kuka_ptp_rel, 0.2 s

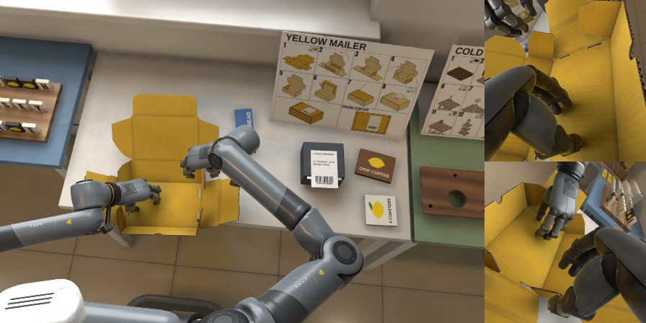R joints 44 56 -53 106 93 -59 -44, 516 -96 113, 0 1 -100, -1 100 1, 40, tips 17 18 124, 26 75 124, 6 75 124, -13 40 67. L joints 26 58 -67 120 35 -38 19, 437 69 20, 0 -4 -100, -57 82 -3, 39, tips 17 -19 124, 26 -75 125, 6 -75 124, -13 -40 67. Torso joints 629. Base. Camera 88 -239 1298, 37 3 -93, 10 -99 1

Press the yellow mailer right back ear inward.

R: GRIP(40.3)
L: PTP_REL {A1 -0.01, A2 -0.01, A3 0.00, A4 0.03, A5 -0.05, A6 -0.03, A7 0.03}
L: GRIP(46.3)
